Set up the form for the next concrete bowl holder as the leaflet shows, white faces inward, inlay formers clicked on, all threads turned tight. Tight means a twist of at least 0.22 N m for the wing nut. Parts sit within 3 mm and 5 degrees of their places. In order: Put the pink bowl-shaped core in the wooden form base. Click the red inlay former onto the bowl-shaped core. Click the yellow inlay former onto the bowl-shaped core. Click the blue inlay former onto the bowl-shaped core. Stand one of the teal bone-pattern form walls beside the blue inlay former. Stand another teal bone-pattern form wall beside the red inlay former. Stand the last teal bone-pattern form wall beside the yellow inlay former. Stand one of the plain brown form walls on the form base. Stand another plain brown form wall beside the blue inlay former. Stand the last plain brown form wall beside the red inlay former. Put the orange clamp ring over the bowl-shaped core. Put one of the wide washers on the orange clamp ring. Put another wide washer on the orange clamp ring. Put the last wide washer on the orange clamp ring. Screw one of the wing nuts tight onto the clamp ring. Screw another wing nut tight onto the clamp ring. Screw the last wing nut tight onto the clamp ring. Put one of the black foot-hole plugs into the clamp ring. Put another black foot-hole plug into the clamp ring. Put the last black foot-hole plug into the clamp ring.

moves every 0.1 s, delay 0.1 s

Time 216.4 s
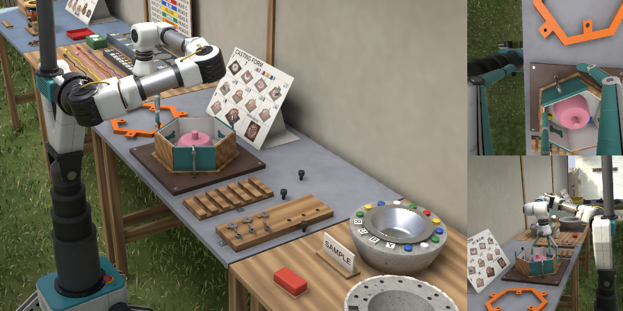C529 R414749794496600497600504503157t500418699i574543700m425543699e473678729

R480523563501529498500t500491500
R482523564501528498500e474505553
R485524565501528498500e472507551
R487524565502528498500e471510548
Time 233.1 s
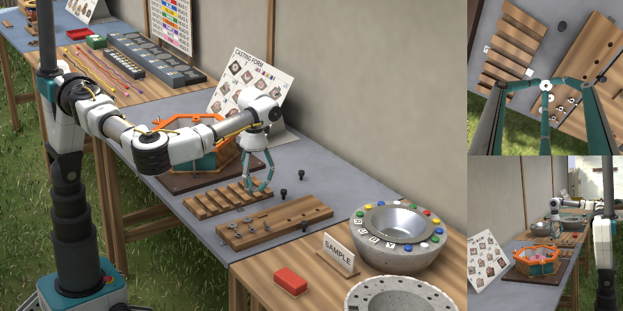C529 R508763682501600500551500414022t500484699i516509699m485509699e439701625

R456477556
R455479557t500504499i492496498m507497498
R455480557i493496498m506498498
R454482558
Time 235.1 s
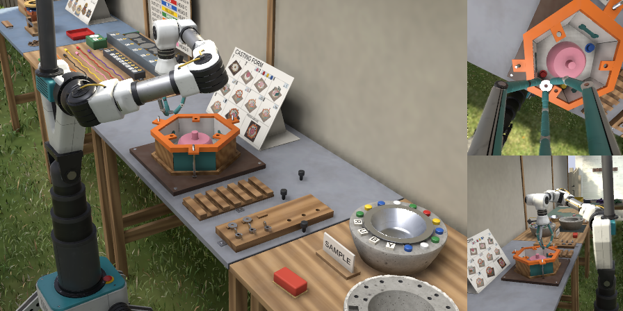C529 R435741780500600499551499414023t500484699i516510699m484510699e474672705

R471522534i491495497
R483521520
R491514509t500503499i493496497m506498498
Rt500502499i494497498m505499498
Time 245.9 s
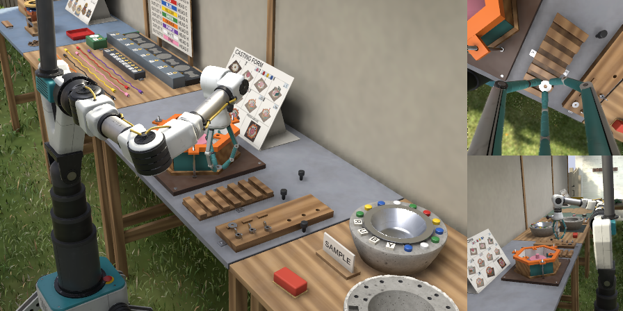C529 R479752703501600500551500414022t500484699i514509699m483510699e441700626

R465479555i493498498m510495497
R464481555
R464486555
R465491553
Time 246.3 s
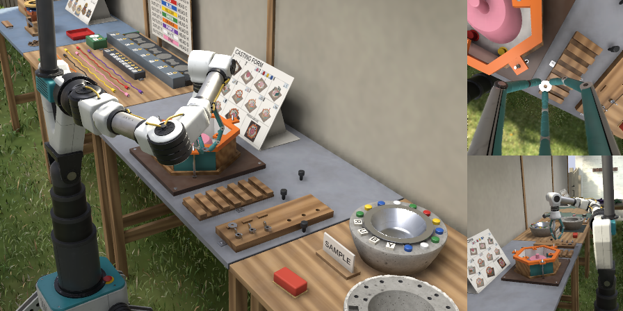C529 R469747719501600500551500414022t500484699i514509699m483510699e450699634

R472501542
R480509529
R489510515e503489503
hold
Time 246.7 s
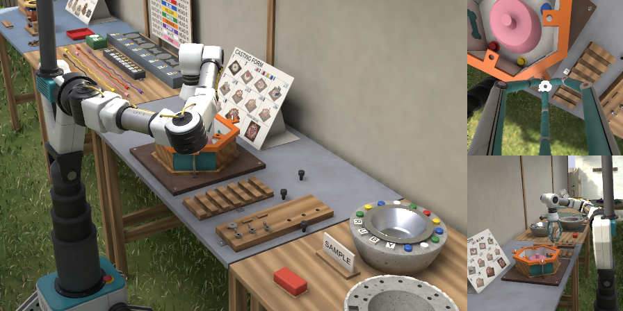C529 R461747732500600500551499414022t500484699i514509699m483510699e461698647

hold
hold
hold
hold
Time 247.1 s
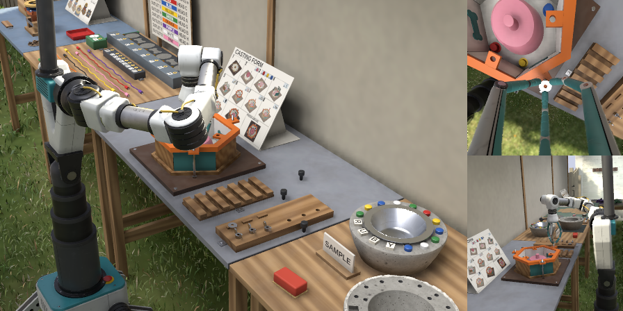C529 R461749733500600500551500414022t500484699i514509699m483510699e461694647

hold
R498500501
R499502502
R499504502
R499505502
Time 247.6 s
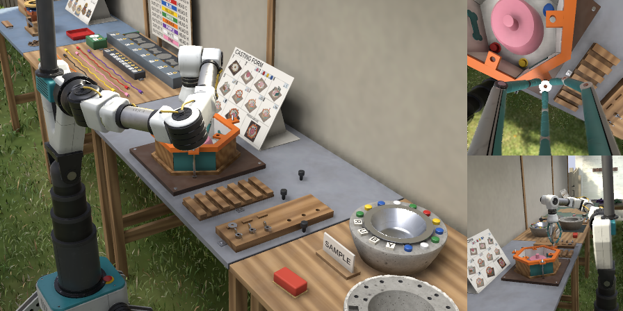C529 R461749733500600500551500414022t500484699i514509699m483510699e461694647

R498506501
R498506501
R498506501
R498506501
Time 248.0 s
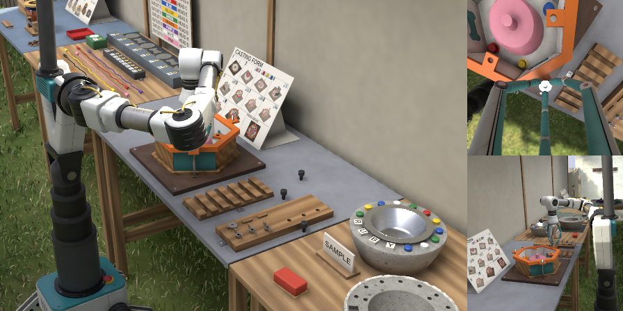C529 R461752733500600500551500414022t500484699i514509699m483510699e461695647

R498507500
R499507500
Ri494497498m511496497
R499502501
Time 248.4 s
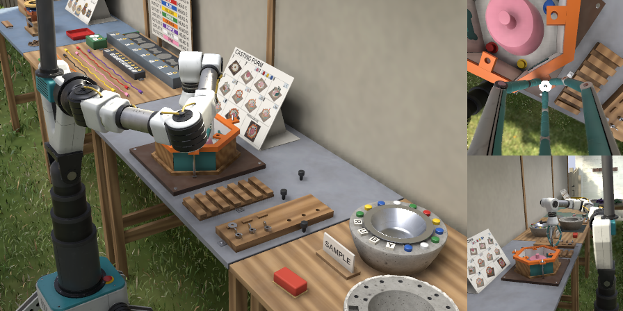C529 R461754733500600500551500414022t500484699i514509699m483510699e460696646

hold
hold
Ri493498498m509494497
hold
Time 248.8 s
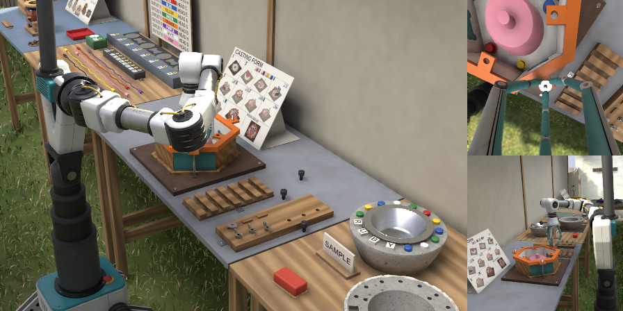C529 R461754733500600500551500414022t500484699i515508699m484511699e461696646

Rt500502499i495499499m506496498
Rt500501500i499500500m502500500
R498498500t500499500i501500500m500501500
Rt500499500i501500500m499501500
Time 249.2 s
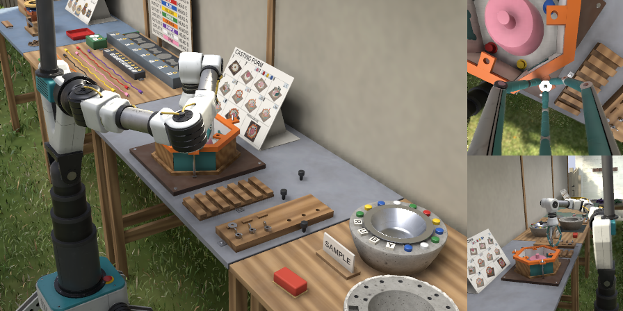C529 R461755733500600500551500414024t500483699i515509699m483511699e461696646

Rt500498500i502501500m498501500
R499498501t500497500i502501500m498501500
R499495501t500492500i506504500m494503500
R499485500i506504500m496502500
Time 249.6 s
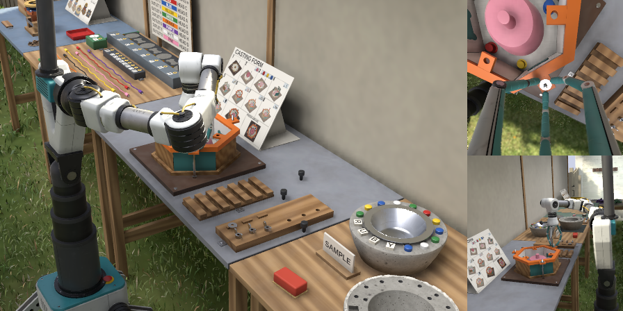C529 R461754733500600500551500414029t500480699i518510699m481512699e460696646

R501477493t500495500m497501500
R509474476t500498501m499500500
R516479456
R522490442
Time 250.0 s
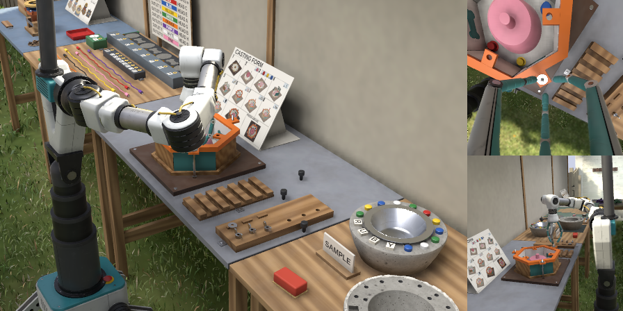C529 R463747727500600500551500414041t500473700i523514699m477514699e457696641

R525501435
R526510433
R525515433
R525518434
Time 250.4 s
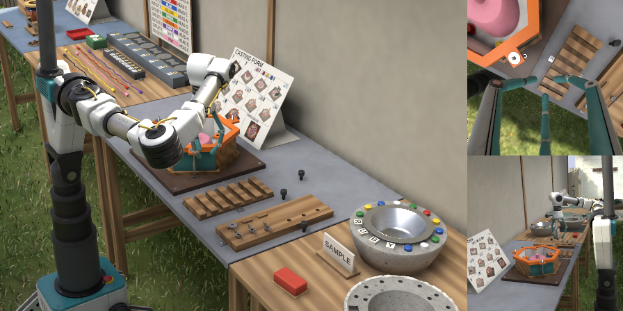C529 R471748708500600501551501414041t500473700i523514699m477514699e445699629

R525520434e453512468
R525522435e456512474
R525523435
R525523435
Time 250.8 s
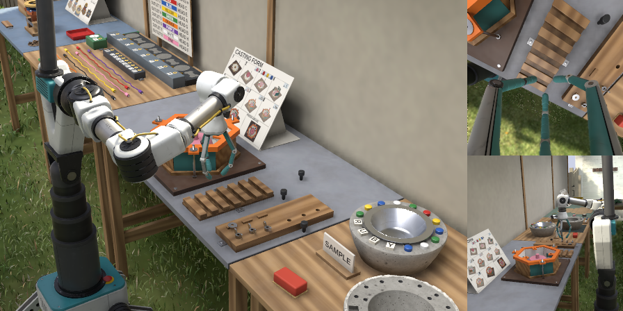C529 R480755687499600501551501414041t500473700i523514699m477514699e429703619

R525524435
R524525436e474506489
R522526441
R518524452
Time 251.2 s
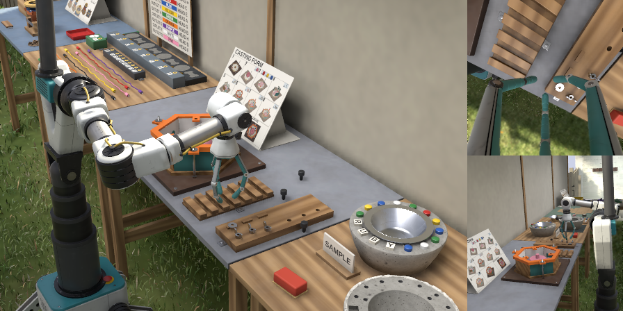C529 R488764665499600501551501414041t500473700i523514699m477514699e418705613

R512520466
R506512481
R502505492
hold
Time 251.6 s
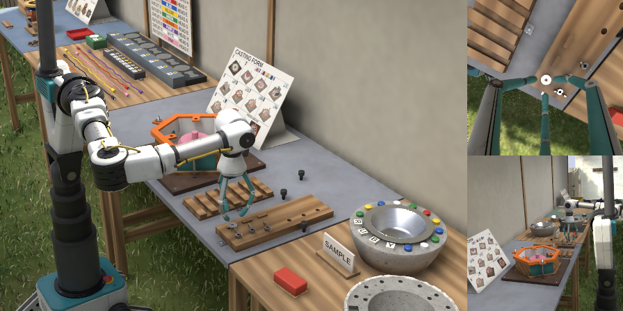C529 R492770654500600500551501414041t500473700i523514699m477514699e414705612

hold
hold
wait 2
R499507501
R499516500
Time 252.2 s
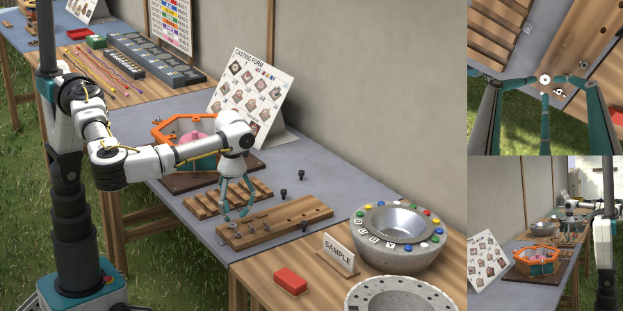C529 R493771654500600500551500414041t500473700i523514699m477514699e414705612

R499523500
R499524500
R498517501
R498509501
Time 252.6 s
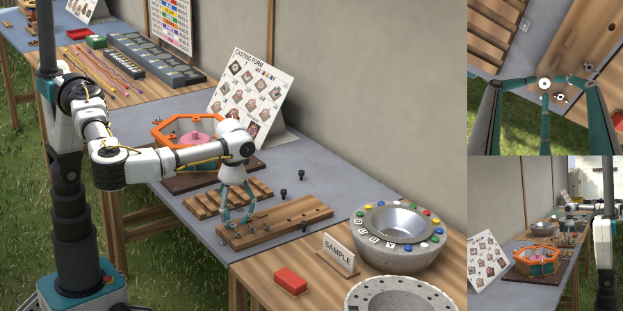C529 R493778654500600500551500414041t500473700i523514699m477514699e414705612

hold
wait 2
Rt500503500i498499500m502498500
Rt500506500i496498500m504497500
hold
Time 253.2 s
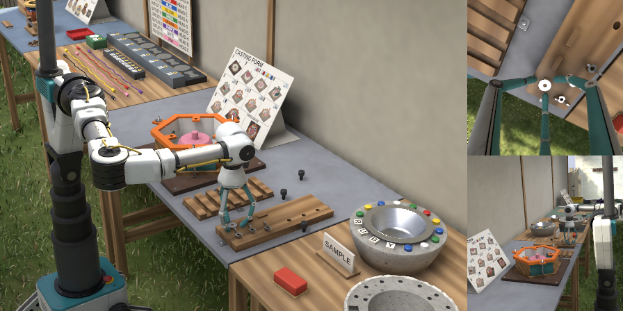C529 R493780654500600500551500414038t500475700i522513699m478513699e414705612

Rt500506500i496498500m504498500
Ri496497500m504498500
Rt500501500i500499500m501500500
Rt500505498i495497498m506497498
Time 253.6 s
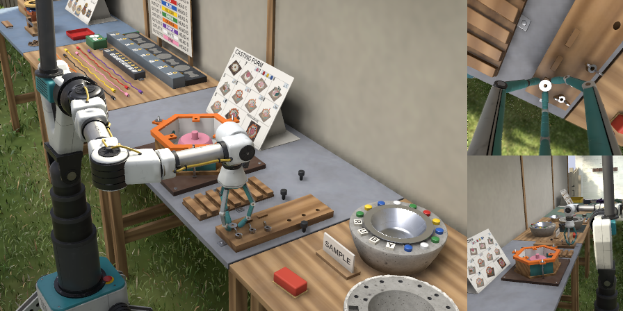C529 R493780654500600500551500414027t500481700i518511699m482510699e414705612

Rt500509497i489494497m511494497
R498497500t500510497i488493496m512493496
R498489501t500510497i487493496m512493496
R499479506t500508498i488493496m511494496e503502501
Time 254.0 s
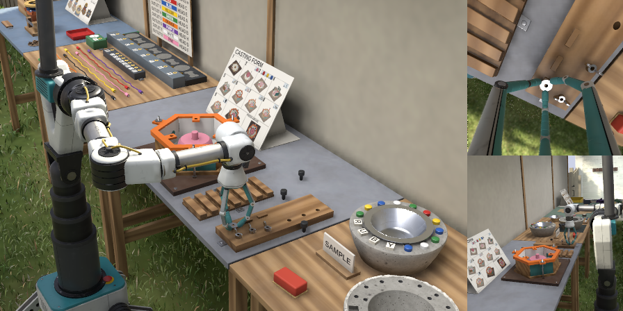C529 R493780654500600500551500414022t500484699i516509699m485509699e414705612

R499471522t500507498i490494497m510495497e513501505
R499468540t500506498i491494497m509496497e523499509
R499470556t500505499i492494498m508497498e532497513
R499473564i492495498
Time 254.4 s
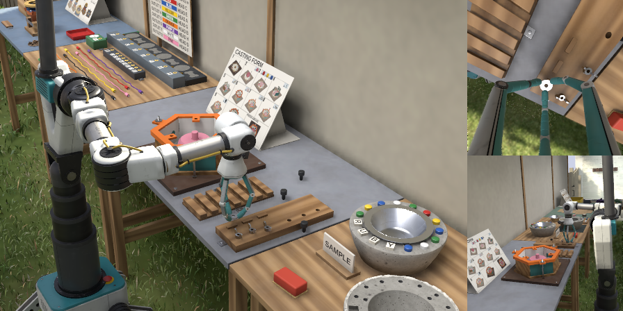C529 R493772659500600500551500414022t500485699i516510699m485508699e416705613

R499476567t500504499i492495497m507498498
R499478568t500504499i493496497m506498498
R498480569t500503499i494497498m504499499
R498482569t500502500i495497499
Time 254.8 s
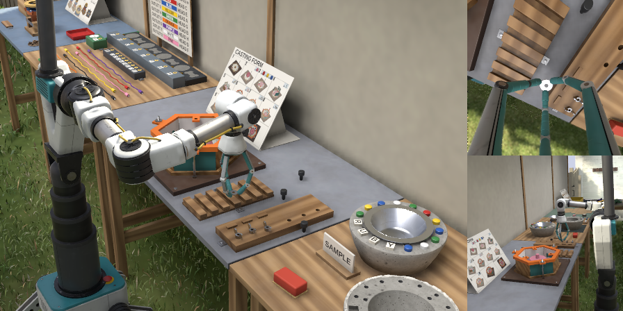C529 R493764681500600500551500414022t500484699i517509699m485509699e430703619

R498483569
R498483570t500503499i494497498
R498484570t500503499i495498498m504498499e545489540
R498484570t500502499i496499498m503499499e542487543
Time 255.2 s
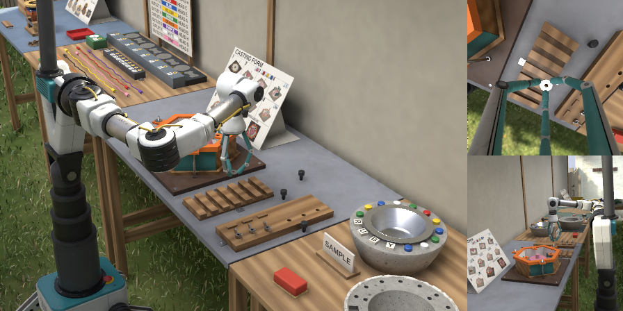C529 R493759703500600500551500414023t500484699i517509699m485510699e446701630

R498484570t500501500i497499499m502499499
R498484570i495497499m503498499
R499485570t500504499i493496498m506497498
R499485570m507497498
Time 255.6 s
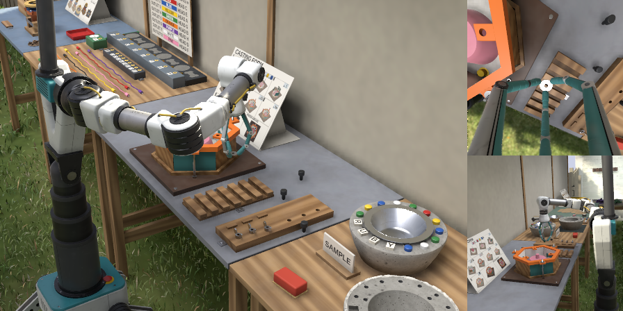C529 R493754726500600500551500414024t500483699i517510699m484510699e460696646

R498485569
R498485569t500503499i495497498m505498498e526488559
R498484570m505498499e522487559
R498484570e519486563
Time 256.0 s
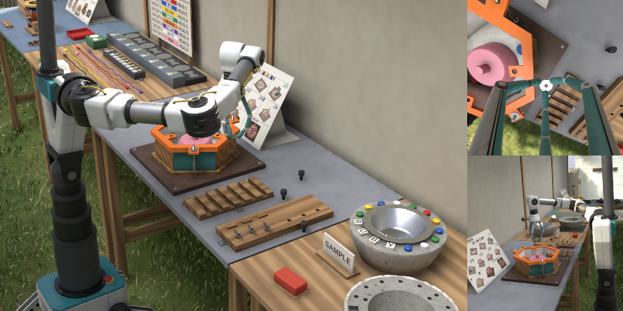C529 R494750749500600500551500414023t500484699i516509699m484510699e471693665

R498486570i494497498
R498488570t500504499i493497498m506497498
R498492569
R498498566t500503499i494497498
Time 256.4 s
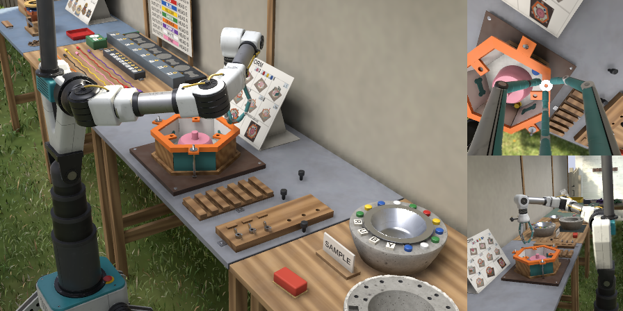C529 R494745772500600500551500414023t500484699i516509699m484510699e477688686

R498507553
R498513537m505498498
R498512519m506498498
Rt500504499i493496498
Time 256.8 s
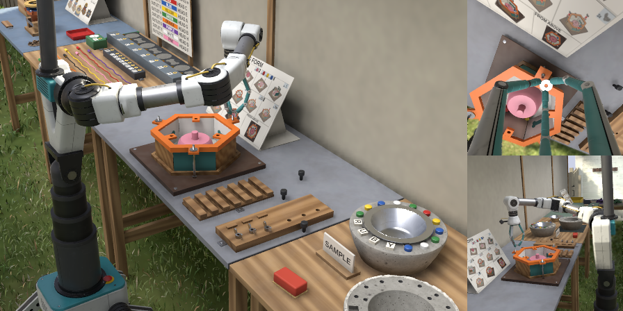C529 R494747790500600499551500414023t500484699i516510699m485509699e478688704

Rt500505499i492496498m507497498
Rm508497498
hold
Rt500504499i493496498m506497498
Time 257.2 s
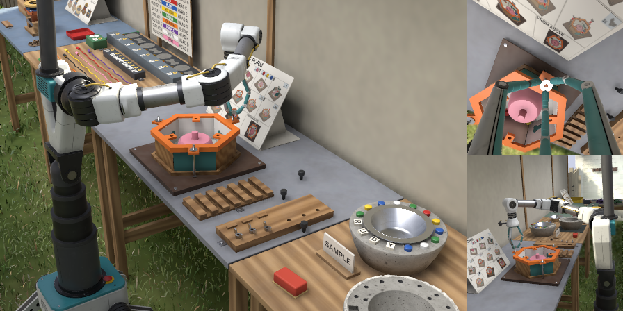C529 R494749792500600500551500414023t500484699i516510699m485510699e478689706

Rt500503499i494497498
Rt500502500i495497499m504498499
Rt500501500i496498499
Rm503499500
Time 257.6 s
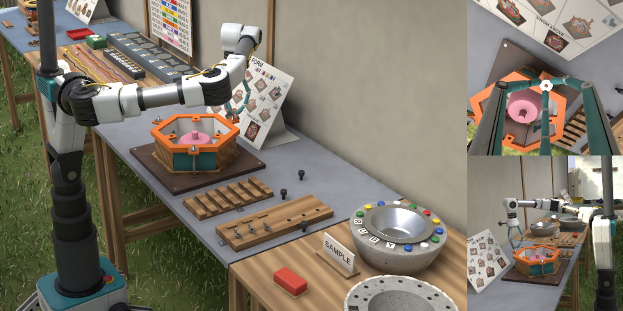C529 R494749792500600500551500414023t500484699i517510699m485510699e478689705

Rt500501499i496499499m502500500
Ri497499499m501500499
Ri498499499m501499499
Rt500502500i496497499m504498499
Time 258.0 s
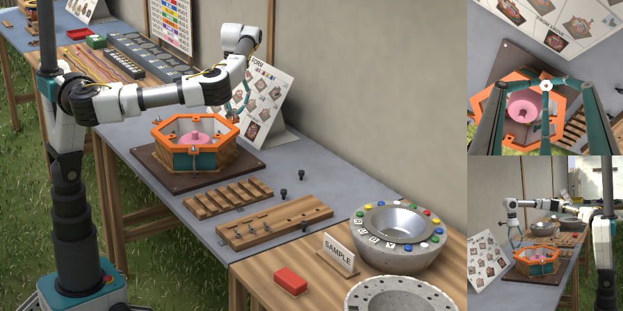C529 R494749792500600500551500414024t500483699i517510699m484510699e478689705

R498501501t500505499i492495498m508496498
R497503502t500507498i490494497m510495497
R497505502t500505498i492496497m508496497
R497506502t500503499i494497498m505498498
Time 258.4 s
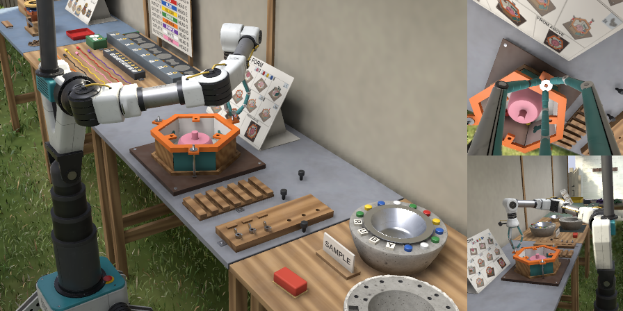C529 R494749792500600500551500414023t500484699i516509699m485509699e478689706

R498506501t500502499i495498498m504499499
R498507500i494497498m505499499
R499506500t500504499i492496497m506498498
R499506500t500505499i491495497m508496498
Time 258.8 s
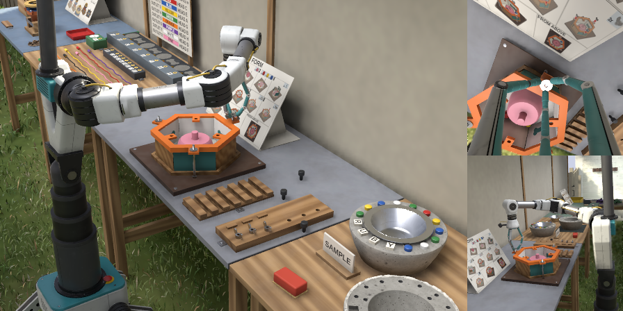C529 R494752793500600500551500414023t500484699i517510699m484510699e478690706

R499506500t500506499i489494497m510495497
R498505500i490494497
Ri491495497m508497497
Rt500504499i493496498m506498498
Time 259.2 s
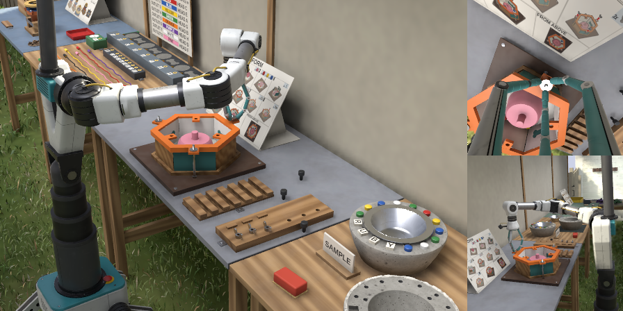C529 R494754793500600500551500414022t500484699i517509699m485509699e479691705

Rt500502499i494497498m504499499
Rt500501500i495498499m503500500
Ri496498499
Rt500501500i497499499m502500499
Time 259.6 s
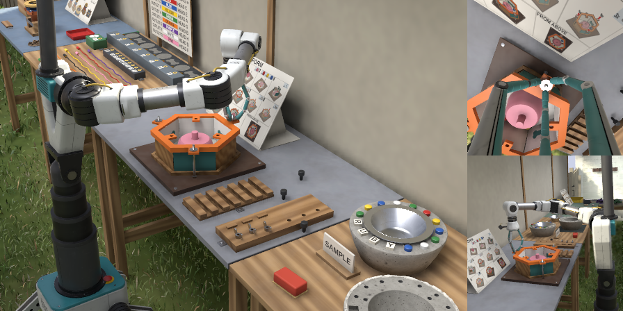C529 R494754793500600500551500414024t500483699i517510699m484510699e479691705

Rt500501500i499499500m501499500
R499498501t500500499i501500500m500500499
Rt500499500m499500500
Rt500498500i502501500m498501500
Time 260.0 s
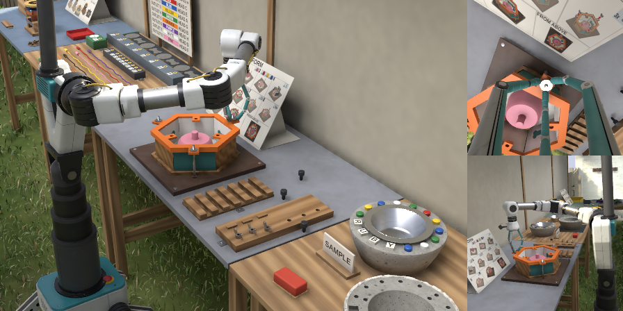C529 R494754793500600500551500414025t500483699i518510699m484510699e479691705

Rt500497500i502501500m498501500
R498497500t500493500i504503500m495503500
R498488499i503502500m496502500
R499477496t500496500
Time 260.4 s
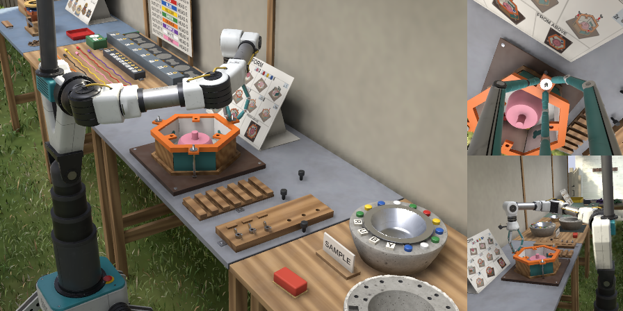C529 R494754793500600500551500414031t500479699i520511699m481512699e479691706

R502468481500501500500
R505466463500502500500
R508476446500504500500
R510488435500505500500e494497440
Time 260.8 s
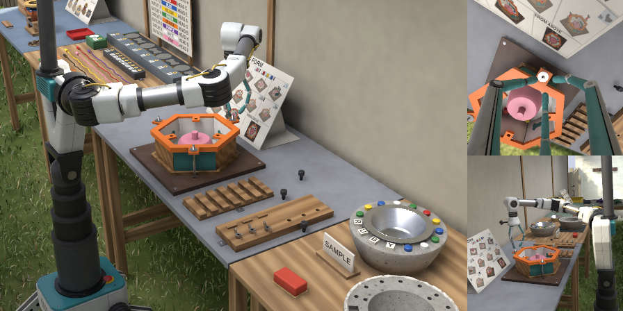C529 R494746788500600500550500414038t500475699i522513699m478513699e478688701

R511501430500507500500e492503438
R512507429499508500500
R511511429499509500500
R511512430499509500500
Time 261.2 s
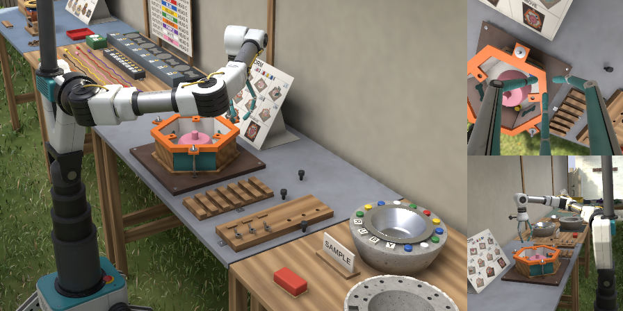C529 R498744766501600501544500410038t500475699i522513699m478513699e476688681

R511513430500509500500
R511513429500510500500
R511513429499510501500
R511513429499510501500
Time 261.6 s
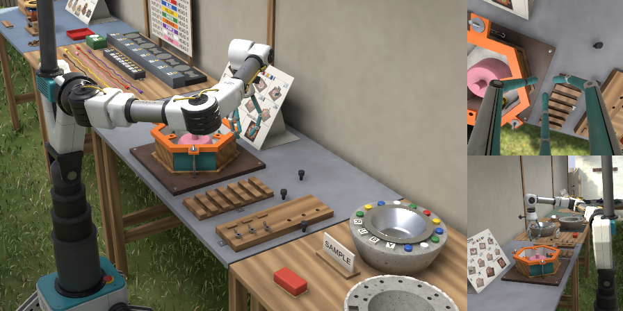C529 R503749740501600501533501406038t500475699i522513700m478513699e467694657

R511513430499510500500
R512512430499510500500
R511512429500510500500
R512513429500509500500
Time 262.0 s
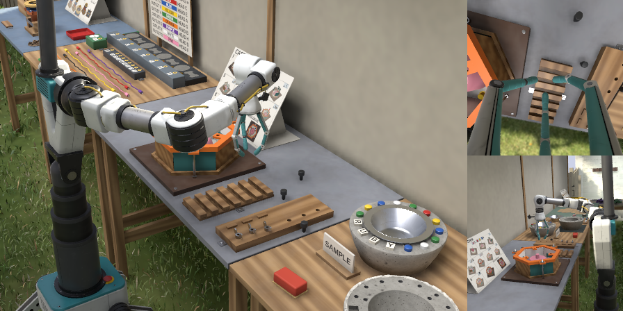C529 R507754719500600500524500403038t500475699i522513699m478513699e460697645

R511513429499509500500
R511513430499510500500
R511514430499510500500
R512514430499510500500
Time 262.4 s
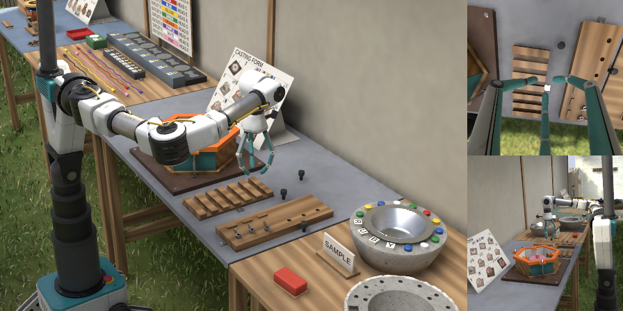C529 R511758696500600500513501401038t500475699i522513699m478513699e449700633

R512514429500509499500
R511515430500508499500
R511516430500506499500
R510517433499505500500
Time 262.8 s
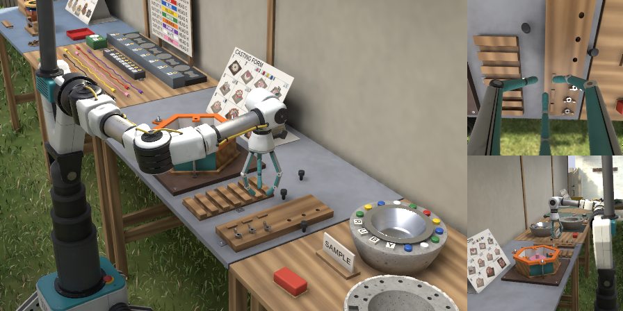C529 R515764673500600501502501400038t500475699i522513700m478513699e440701625

R509517444e488504492
R506515459e493505495
R503510475499501499500
hold
